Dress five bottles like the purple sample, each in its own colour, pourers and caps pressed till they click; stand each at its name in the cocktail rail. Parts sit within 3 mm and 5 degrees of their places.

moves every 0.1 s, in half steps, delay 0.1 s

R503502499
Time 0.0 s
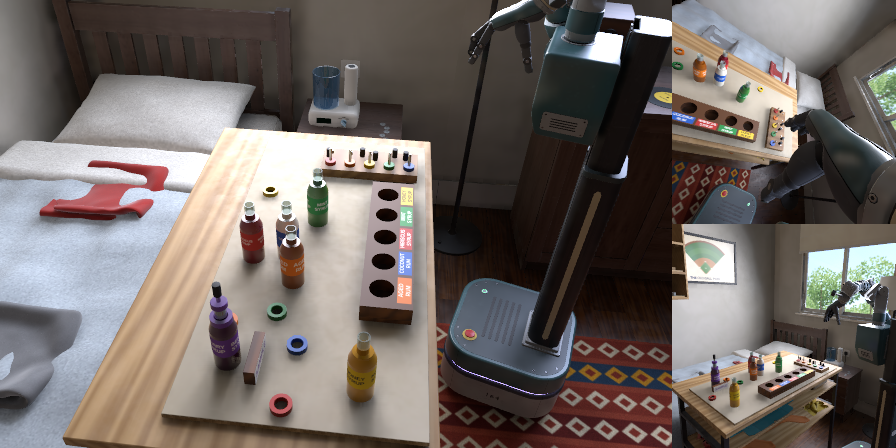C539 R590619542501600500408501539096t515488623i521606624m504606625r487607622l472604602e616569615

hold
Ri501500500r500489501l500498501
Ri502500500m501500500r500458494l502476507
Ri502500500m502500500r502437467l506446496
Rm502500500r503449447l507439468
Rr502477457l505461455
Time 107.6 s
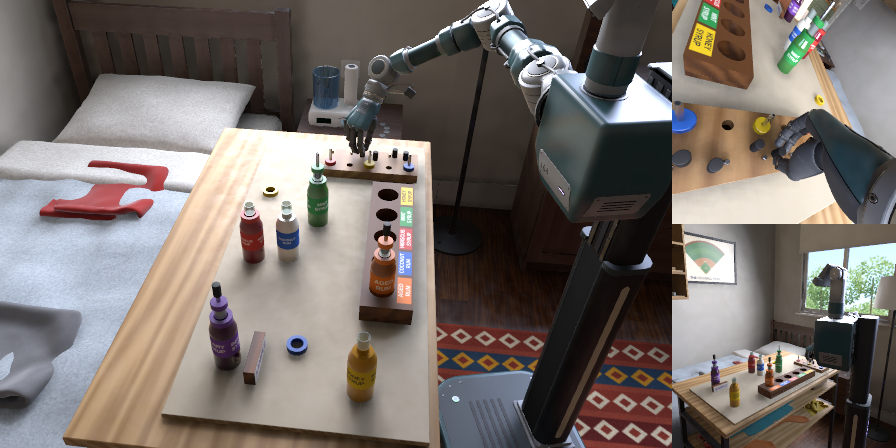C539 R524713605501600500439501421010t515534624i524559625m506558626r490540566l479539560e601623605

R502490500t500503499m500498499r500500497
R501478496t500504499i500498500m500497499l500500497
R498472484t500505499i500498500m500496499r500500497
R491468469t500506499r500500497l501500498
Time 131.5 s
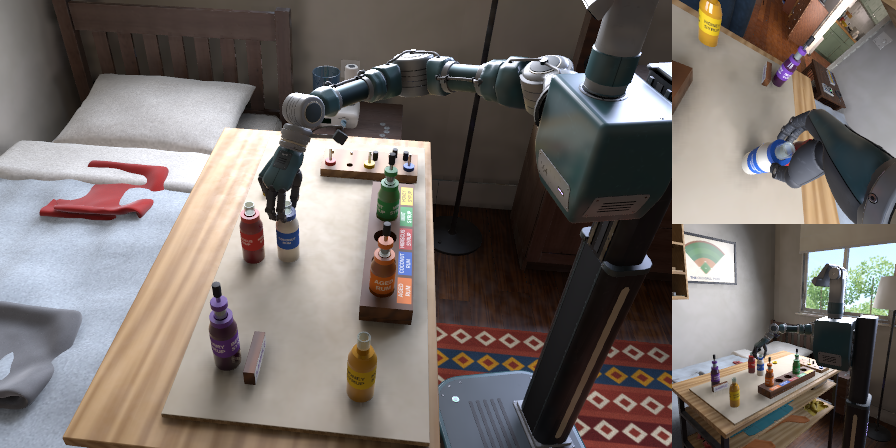C539 R479693504501600500454501411035t515522624i524571625m506572625r489543556l478542551e551644577

hold
hold
Rt501507499i500497499m500497499
R502496500t500499500i500499500m500499500
R502486500i500501500m500501500
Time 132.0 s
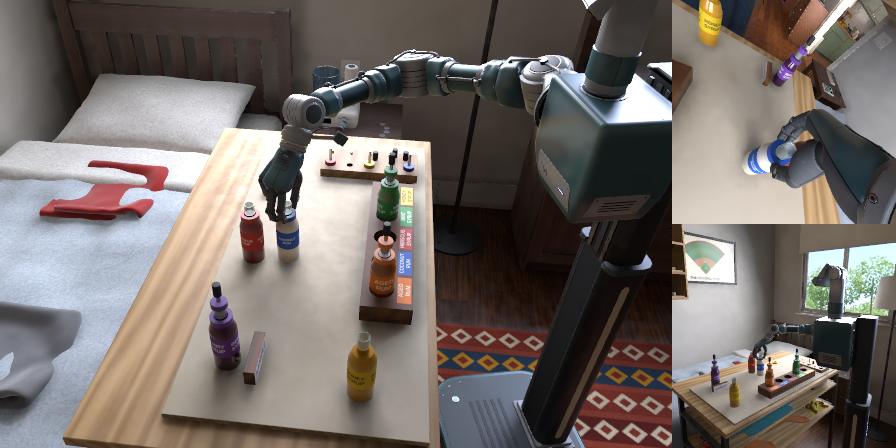C539 R479693504500600500454501411036t515521624i524572625m506572625r489543556l478542551e551644577

R502474498t500499500i500502500m500502500
R502456498t500499500i500503500m500503500
R504444499t500498500i500503500m500503500e495468505
R514450510e504472514
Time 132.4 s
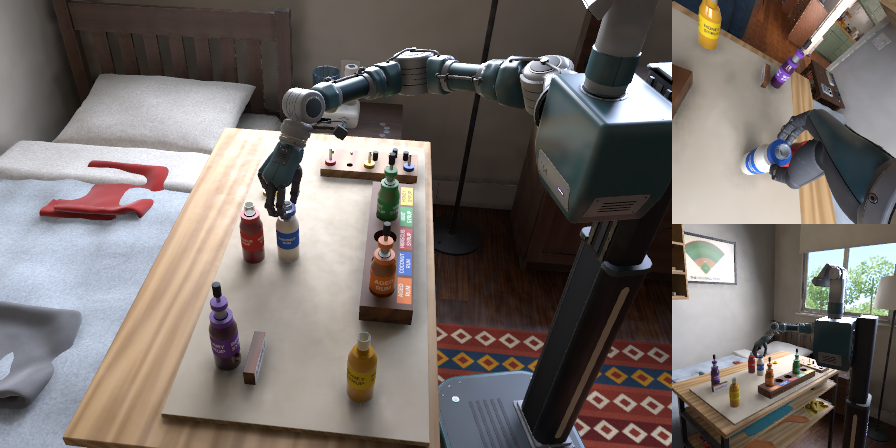C539 R478686504500600500454501411040t515519624i524574625m506575625r489543556l478542551e551640578

R526470522t500498500i500502500r500498504l501498503
R538490537m500501500r500499504l500499503
R545500546500502498500t500501500i500499500m500499500r501498510l501498508
R541504542500516500500t500506500i500497500m500497500r500499507l501499506
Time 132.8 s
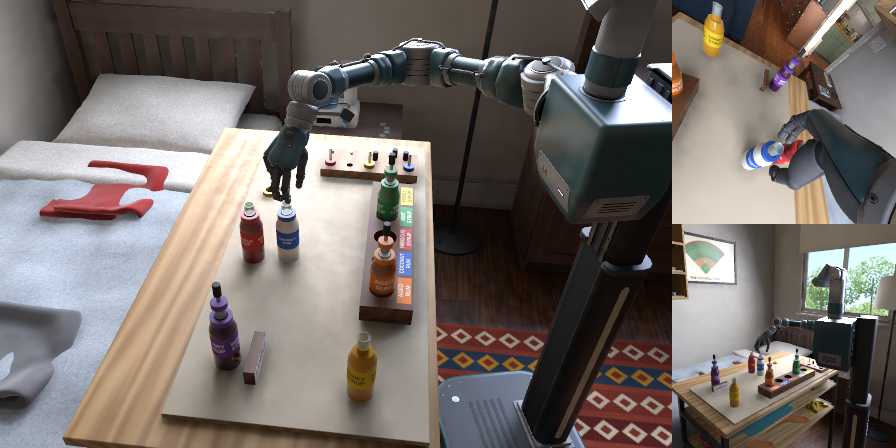C539 R484681510500600501454501411044t515517624i524576625m506577625r490541559l478541554e557638585

R531504532500530500500t500501500i500499500m500498500
R531508528500536500500
R533508531500538500500
R543510544500538500500
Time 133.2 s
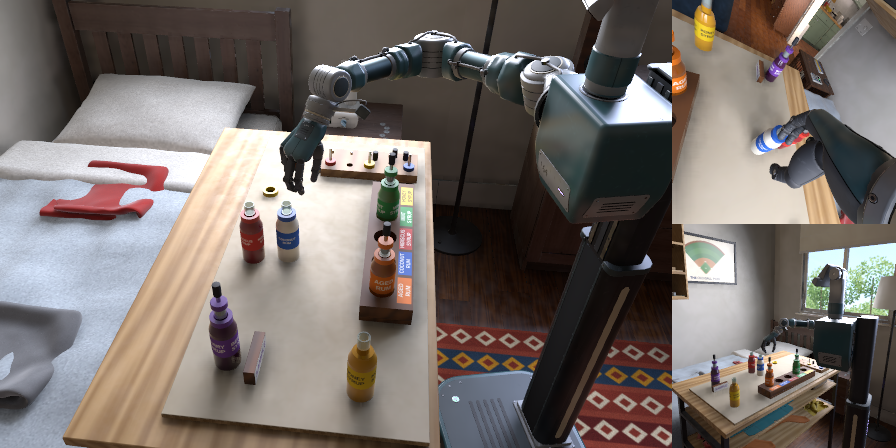C539 R491682517501600500437501422040t515519624i524575625m506574625r490540566l479539559e567636592

R553512553500538500500
R560516562500538500500
R565518565500540500500
R565518567500540498500
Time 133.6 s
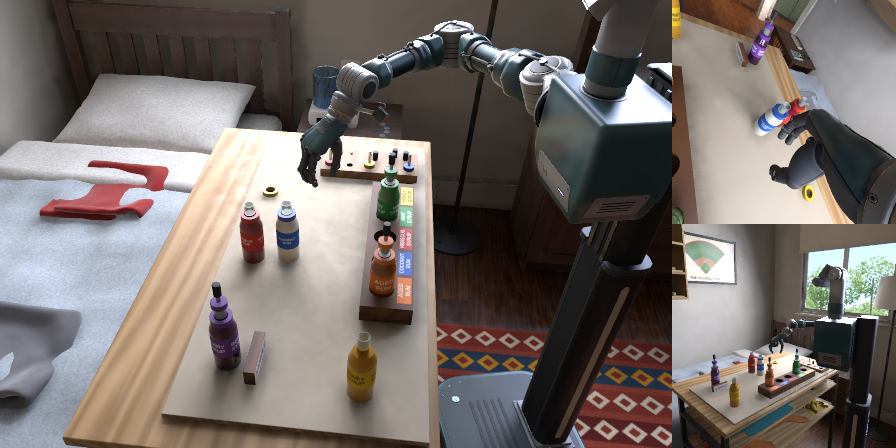C539 R501684529500600500418500443041t515519624i524575625m506574625r490540566l479539559e583631600

R565518567500538498500
R565518567502538500500
R565516567502538500500
R565516567500540500500
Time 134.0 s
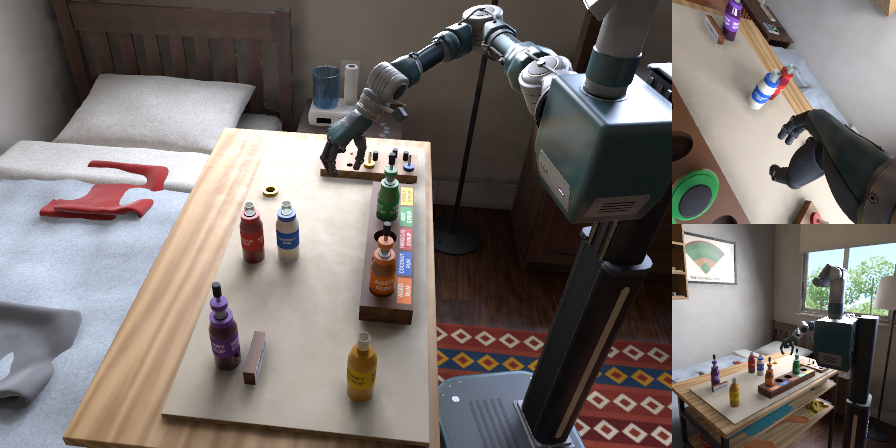C539 R514687543501600501405501467041t515519624i524575625m506574625r490540566l479539559e600622605

R565518567500540500500
R565518567500540500500e583462500
R565518567500538498500e580462496
R565518567500538500500e577464490
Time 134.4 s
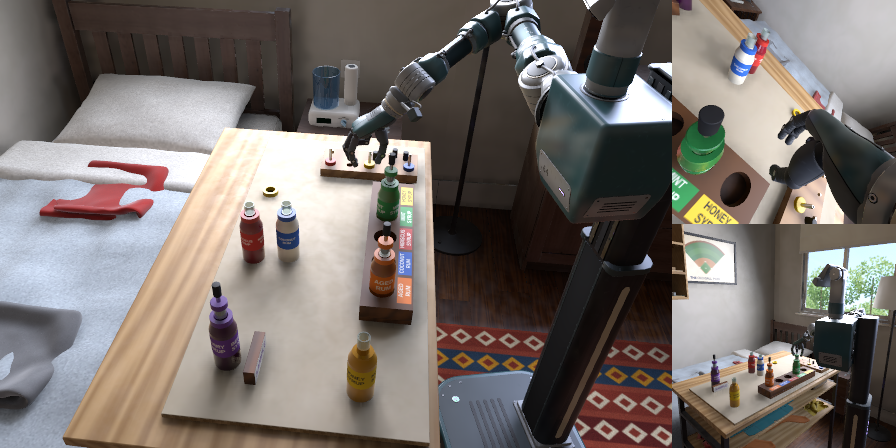C539 R527691557501600500400501495041t515519624i524575625m506574625r490540566l479539559e616614605

R565518567502538500500e573468487
R560518562502540500500
R555516558500540500500
R546514548500538500500
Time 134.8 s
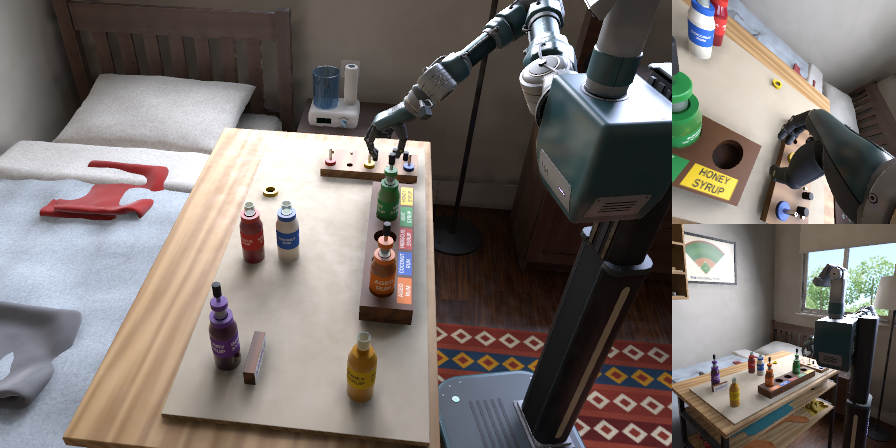C539 R540694571500600500403500523041t515519624i524575625m506574625r490540566l479539559e629609602

R536512539500538500500
R529510530500538498500
R527512528502534498500
R533514533502522500500
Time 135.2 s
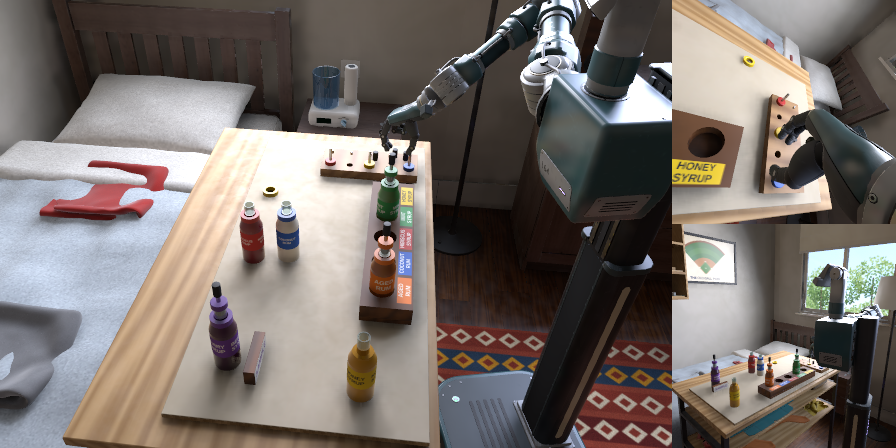C539 R547696579501600499412501548041t515519624i524575625m506574625r490540566l479539559e634608601

R543518542
R543522542
R533522531
R517520516
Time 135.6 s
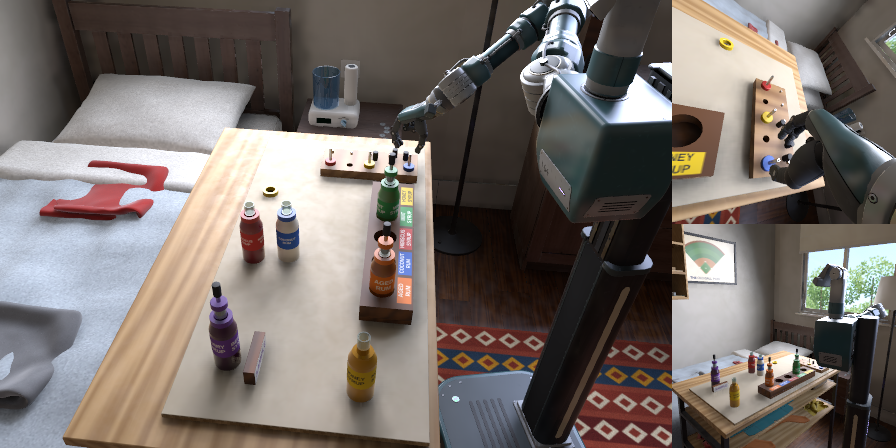C539 R555699588500600500416500554041t515519624i524575625m506574625r490540566l479539559e641606598

R505514503
R498508498
hold
hold
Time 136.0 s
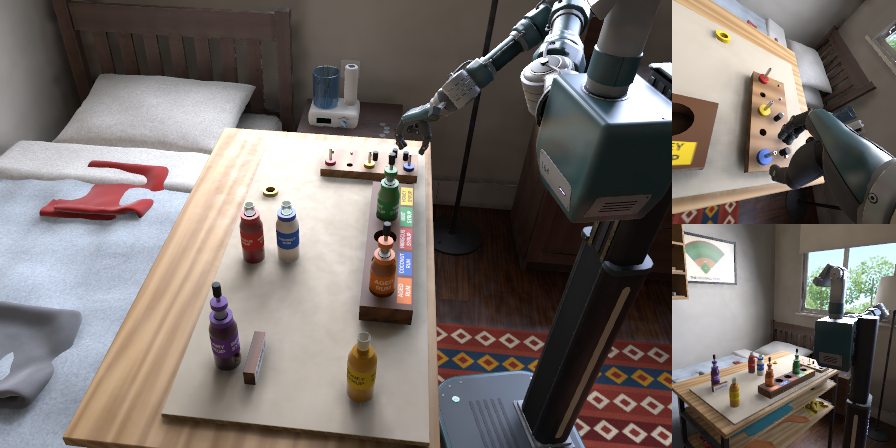C539 R556701589500600500416500554041t515519624i524575625m506574625r490540566l479539559e641606598

hold
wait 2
R497504496
hold
hold
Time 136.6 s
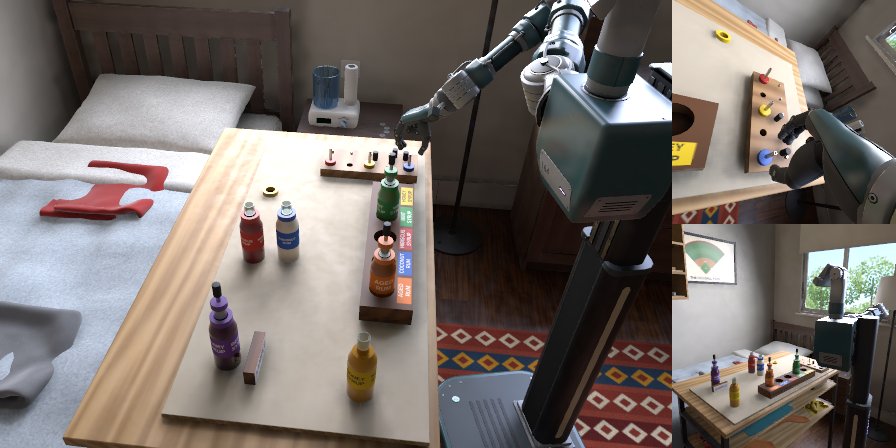C539 R556701589501600500416500554041t515519624i524575625m506574625r490540566l479539559e641606599

hold
R500508498
R498516498
R498532498
R498544498
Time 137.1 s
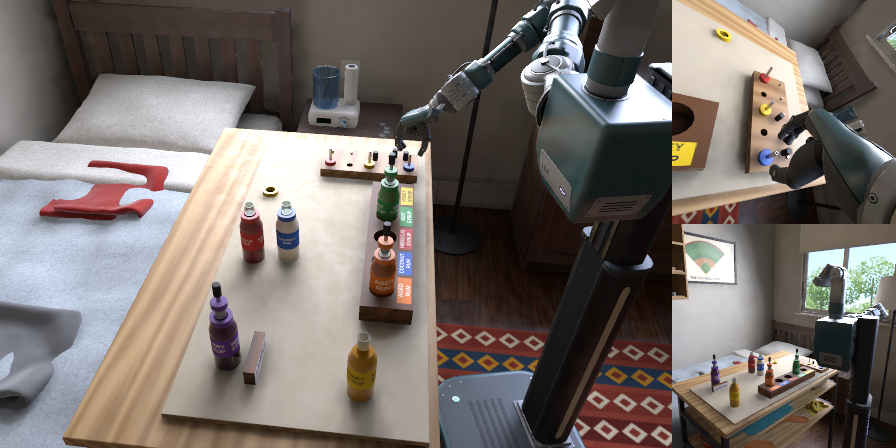C539 R556703589500600500416500554041t515519624i524575625m506574625r490540566l479539559e639608600

R500550498
R500548498
R499538496
R499526496
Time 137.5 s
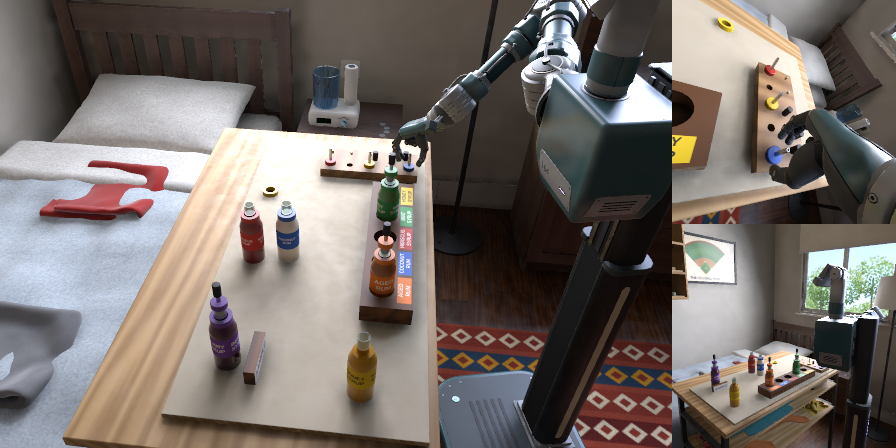C539 R556713589500600500416500554041t515519624i524575625m506574625r490540566l479539559e635613602

R500514498
Rt500502500i500497500m500497500
R502504498t500504500i500495500m500495500
R502504498t500504500m500495500e510500498
